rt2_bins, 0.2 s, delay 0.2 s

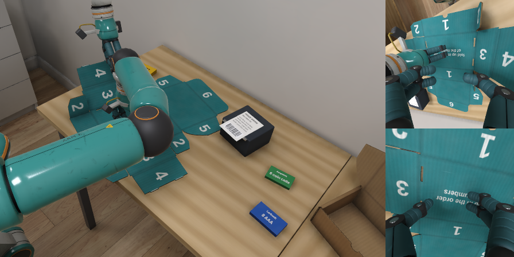R 510 14 37, 0 1 -100, -15 99 1, 62, tips 0 -40 142, 12 40 143, -12 38 142. L 532 128 172, -6 -34 -94, 20 92 -34, 46, tips 0 32 130, 12 -32 133, -12 -32 133. Base. Camera 168 -622 768, 48 51 -71, 78 -62 8

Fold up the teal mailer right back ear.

0 146 97 131 136 129 132 171 128 128 128 128 128 128 128 127 128 123 117 109 150 123 119 110 128 128 128 128 128 128 128 128 128 128 128 128
